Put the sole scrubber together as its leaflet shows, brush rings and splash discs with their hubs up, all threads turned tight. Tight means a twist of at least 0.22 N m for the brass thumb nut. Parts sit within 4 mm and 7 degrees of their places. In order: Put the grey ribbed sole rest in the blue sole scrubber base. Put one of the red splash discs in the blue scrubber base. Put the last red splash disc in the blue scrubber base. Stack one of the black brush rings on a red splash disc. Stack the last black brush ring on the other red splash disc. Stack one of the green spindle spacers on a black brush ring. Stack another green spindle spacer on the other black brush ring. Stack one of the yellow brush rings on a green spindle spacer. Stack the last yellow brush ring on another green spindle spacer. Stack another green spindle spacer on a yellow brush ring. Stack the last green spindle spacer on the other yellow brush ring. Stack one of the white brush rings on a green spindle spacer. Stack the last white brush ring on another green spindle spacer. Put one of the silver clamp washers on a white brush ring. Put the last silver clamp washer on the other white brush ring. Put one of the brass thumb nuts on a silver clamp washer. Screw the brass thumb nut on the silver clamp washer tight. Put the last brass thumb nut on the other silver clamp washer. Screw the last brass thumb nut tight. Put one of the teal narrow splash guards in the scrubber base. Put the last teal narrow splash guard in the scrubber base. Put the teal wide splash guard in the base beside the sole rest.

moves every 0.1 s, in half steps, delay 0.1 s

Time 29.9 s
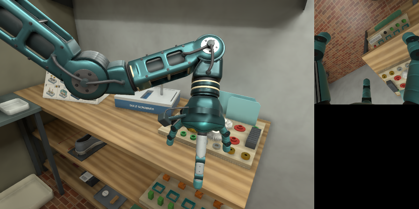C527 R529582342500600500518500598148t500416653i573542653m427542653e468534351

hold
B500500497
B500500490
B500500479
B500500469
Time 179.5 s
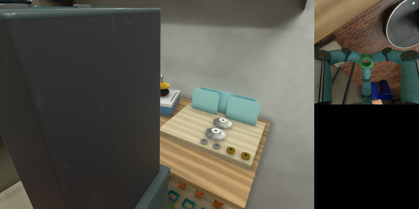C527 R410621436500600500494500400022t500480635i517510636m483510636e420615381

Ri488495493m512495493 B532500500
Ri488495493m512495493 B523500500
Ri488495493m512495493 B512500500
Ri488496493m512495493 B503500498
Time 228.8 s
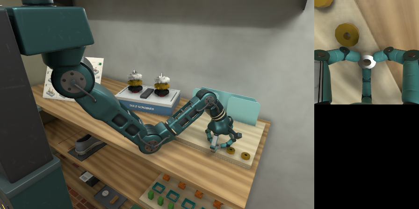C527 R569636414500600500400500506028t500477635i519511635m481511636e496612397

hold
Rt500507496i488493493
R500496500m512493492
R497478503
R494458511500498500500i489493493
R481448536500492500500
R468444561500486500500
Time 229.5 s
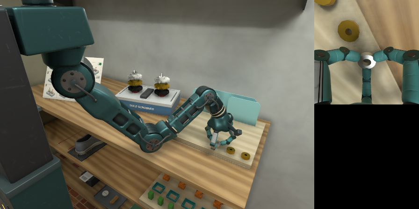C527 R567630416501600500400501505028t500477635i519511635m481511636e498609400

R459448574499484502500
R454454581499484502500
R453456583499482502500
R455456584502482501500
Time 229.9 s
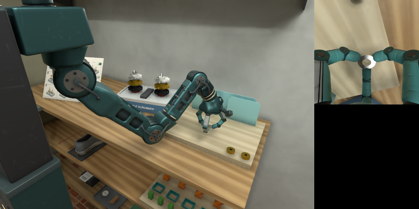C527 R558619433500600500400500492028t500477635i519511635m481511636e498606410

R453458585502482501500
R453458585500482500500
R453458583499482502500
R453458583499482502500
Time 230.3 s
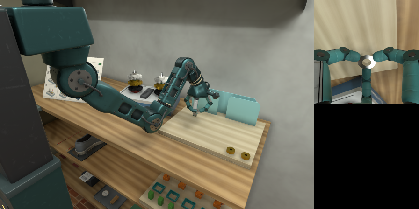C527 R548610452501600500402501478028t500477635i519511635m481511636e496600422

R455458584502482501500
R453458585502482501500
R453458585500482500500t500506497i489494493
R453458583500482500500
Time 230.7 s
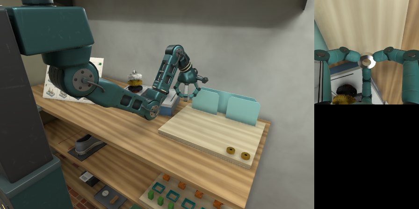C527 R538600471500600500406500465028t500477635i519511635m481511636e492592434

R453458583502482501500
R453458585502484501500
R454458586502484501500
R453458583502482501500
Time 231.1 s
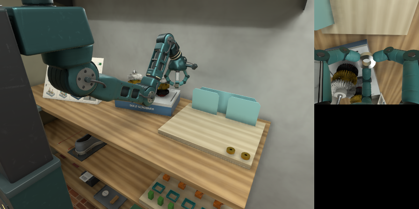C527 R527591489500600500412500453028t500477635i519511635m481511636e487581446

R453458583500482500500
R454462586501482498500
R458474587503480499500
R461488584502482501500
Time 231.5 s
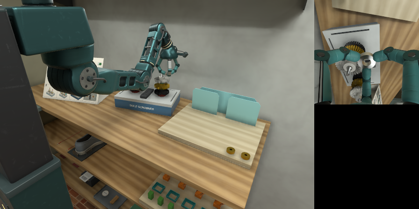C527 R517583508500600499419500441028t500477635i519511635m481511636e481568455

R473504565502486501500
R485512543503490499500
R494510521503494499500
R500504506m511493492
